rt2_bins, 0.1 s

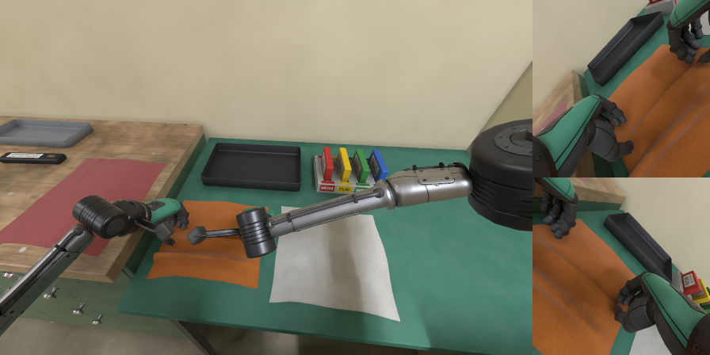R 415 76 863, 1 -1 -100, 99 17 1, 8, tips 16 39 121, 21 60 123, 4 64 123, -13 65 121, -27 67 110. L 420 274 865, 2 1 -100, -98 20 -2, 34, tips 15 -18 125, 21 -67 126, 4 -68 126, -13 -64 122, -28 -66 110. Base. Head 6 38. Camera 120 8 1351, 73 8 -67, 10 -100 -1

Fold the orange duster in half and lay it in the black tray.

0 129 128 128 128 128 128 250 128 129 128 128 128 128 128 128 128 128 128 128 128 127 128 129 128 128 128 128 128 210 128 128 128 128 129 128 128 129 128 128 129 128 128 129 128 128 128 128 128 128
